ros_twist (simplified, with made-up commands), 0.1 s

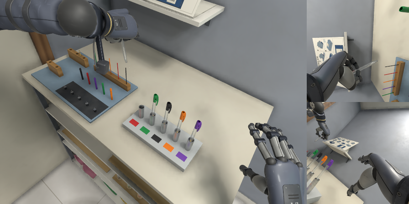R 542 -253 179, 68 60 -42, 31 28 91, 96, tips 15 -12 123, 21 106 124, 4 106 125, -13 107 122, -28 104 102. L 591 206 264, 44 61 -66, -85 51 -10, 0, tips 18 -36 106, 19 -54 108, 7 -45 64, -10 -42 58, -22 -41 52. Base. Camera 214 -182 553, 58 38 -72, 61 -79 8

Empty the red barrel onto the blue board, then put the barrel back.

right_twist: {linear: {x: 0.000, y: 0.000, z: 0.000}, angular: {x: 0.00, y: 0.00, z: 0.00}}
right_gripper: {position: 0.096}
right_thumb: {thumb_x: 0.000, thumb_y: 0.000, thumb_z: 0.000}
right_index: {index_x: 0.000, index_y: 0.000, index_z: 0.000}
right_middle: {middle_x: 0.000, middle_y: 0.000, middle_z: 0.000}
right_ring: {ring_x: 0.000, ring_y: 0.000, ring_z: 0.000}
right_little: {little_x: 0.000, little_y: 0.000, little_z: 0.000}
left_twist: {linear: {x: -0.016, y: -0.062, z: -0.002}, angular: {x: 0.22, y: -0.23, z: -0.48}}
left_gripper: {position: 0.000}
left_thumb: {thumb_x: 0.000, thumb_y: 0.000, thumb_z: 0.000}
left_index: {index_x: 0.000, index_y: 0.000, index_z: 0.000}
left_middle: {middle_x: 0.000, middle_y: 0.000, middle_z: 0.000}
left_ring: {ring_x: 0.000, ring_y: 0.000, ring_z: 0.000}
left_little: {little_x: 0.000, little_y: 0.000, little_z: 0.000}
cmd_vel: {linear: {x: 0.000, y: 0.000}, angular: {z: 0.00}}
